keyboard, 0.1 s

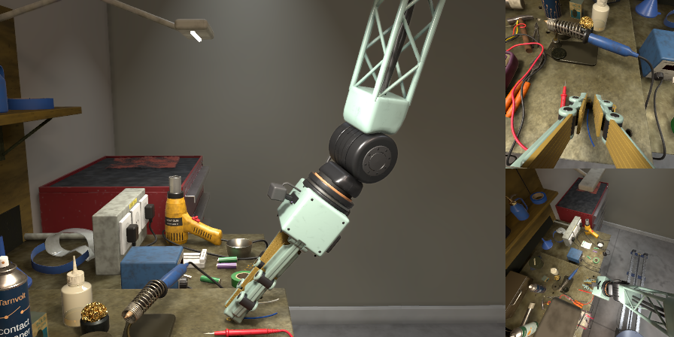R -24 371 727, -60 80 0, -1 0 100, 16. Camera 399, 0 18 98, 100 0 0

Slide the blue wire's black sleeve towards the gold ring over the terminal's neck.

> r1 z4
